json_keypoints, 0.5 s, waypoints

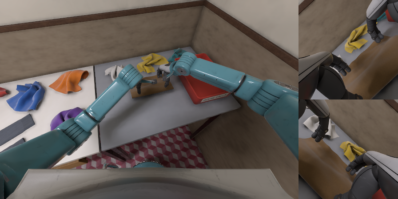R 591 -77 59, -1 6 -100, 92 39 2, 63, tips 15 8 124, 21 85 125, 4 86 125. L 547 60 61, 4 -6 -100, -98 -20 -2, 63, tips 15 -8 125, 21 -85 126, 4 -86 126. Base. Head 0 57. Camera 143 0 554, 54 0 -84, 0 -100 0
{"right": {"points": [592.0, -84.4, 179.2, 553.1, -92.9, 58.6, 629.5, -60.3, 60.3], "thumb": [14.7, 7.8, 124.2], "index": [21.0, 85.4, 125.3], "middle": [4.0, 86.3, 125.2]}, "left": {"points": [542.3, 67.1, 180.9, 506.0, 52.4, 60.1, 587.3, 68.6, 62.2], "thumb": [14.9, -7.7, 124.7], "index": [21.2, -85.2, 125.8], "middle": [3.8, -85.9, 125.6]}, "base": [0.0, 0.0, 0.000], "head": [0.000, 1.000]}

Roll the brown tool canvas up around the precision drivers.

{"right": {"points": [585.1, -86.6, 151.2, 539.3, -98.2, 30.2, 630.5, -59.2, 32.7], "thumb": [14.7, -0.8, 124.2], "index": [21.1, 93.3, 125.4], "middle": [4.0, 93.8, 125.3]}, "left": {"points": [535.9, 65.2, 152.1, 495.2, 49.5, 31.2, 585.1, 67.5, 33.4], "thumb": [15.0, -4.4, 124.7], "index": [21.2, -90.7, 125.7], "middle": [3.8, -90.3, 125.6]}, "base": [0.1, -0.1, 0.000]}
